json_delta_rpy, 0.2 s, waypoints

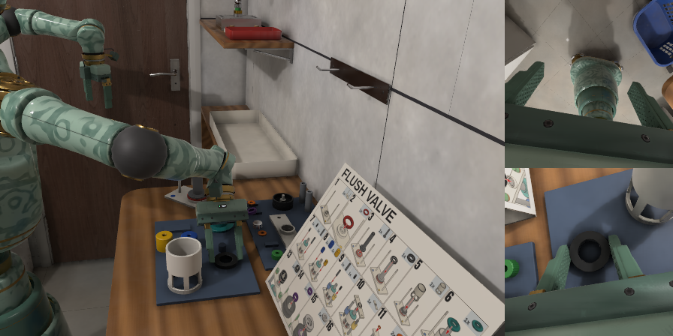R 326 -573 26, -36 -52 -78, -82 57 0, 51. L 456 161 201, 0 0 -100, 0 -100 0, 110. Base. Camera -232 -1150 594, 68 61 -40, 68 -73 3

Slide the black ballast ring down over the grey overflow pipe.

{"right": {"position": {"x": 1.3, "y": 3.0, "z": 13.5}, "rotation": {"roll": 0.0, "pitch": 0.0, "yaw": 1.5}, "grip": 0.37}, "left": {"position": {"x": -0.2, "y": 0.1, "z": 0.1}}, "base": {"forward": -0.1, "left": -0.1, "turn_left": 0.0}}
